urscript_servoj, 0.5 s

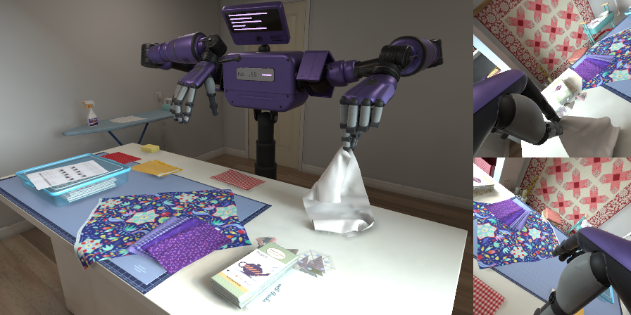R joints 107 12 -84 107 69 -97 92, 661 62 307, 0 0 -100, 100 0 0, 168, tips 26 -18 216, 37 182 218, 7 183 219, -22 184 213, -49 181 180. L joints 34 106 -29 105 106 -42 -4, 668 757 287, 18 -3 -98, -97 17 -18, 0, tips 26 -68 218, 30 -91 220, 11 -79 110, -18 -75 98, -39 -73 89. Torso joints 507. Camera 1711 1101 591, -74 -59 -32, -62 79 -2
servoj([1.8644, 0.2119, -1.4649, 1.8694, 1.2052, -1.7001, 1.6133]) # right
rq_move(0) # right
set_thumb([0.026, -0.018, 0.216]) # right
set_index([0.037, 0.182, 0.218]) # right
set_middle([0.007, 0.183, 0.219]) # right
set_ring([-0.022, 0.184, 0.213]) # right
set_little([-0.049, 0.181, 0.180]) # right
servoj([0.5881, 1.8498, -0.5137, 1.8406, 1.8583, -0.7270, -0.0649]) # left
rq_move(255) # left
set_thumb([0.026, -0.068, 0.218]) # left
set_index([0.030, -0.091, 0.220]) # left
set_middle([0.011, -0.079, 0.110]) # left
set_ring([-0.018, -0.075, 0.098]) # left
set_little([-0.039, -0.073, 0.089]) # left
set_torso([0.507])

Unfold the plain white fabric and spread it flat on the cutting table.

servoj([1.8636, 0.2126, -1.4654, 1.8702, 1.2040, -1.6992, 1.6137]) # right
servoj([0.5778, 1.8292, -0.4070, 1.8213, 1.8519, -0.8341, -0.0433]) # left
set_thumb([0.029, -0.101, 0.206]) # left
set_index([0.035, -0.058, 0.206]) # left
set_middle([0.011, -0.078, 0.110]) # left
set_ring([-0.018, -0.075, 0.097]) # left
set_little([-0.038, -0.073, 0.089]) # left
